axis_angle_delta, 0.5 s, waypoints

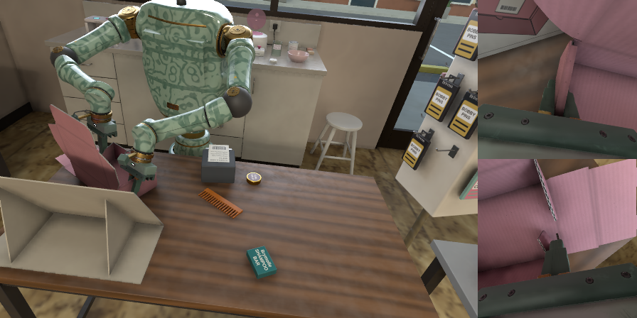R 466 -85 62, 13 -4 -99, -23 -97 1, 0. L 570 129 26, 43 -8 -90, -20 -98 -1, 9. Base. Camera 1089 694 686, -76 -30 -57, -42 90 8

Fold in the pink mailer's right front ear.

right position: -1.8 5.2 -0.3; rotation: 0.28 -0.96 -0.05 0.4; gripper: 0.0
left position: 0.1 0.0 -0.6; rotation: 0.07 -0.97 -0.22 2.6; gripper: 0.0
base: 0.0 0.0 0.0
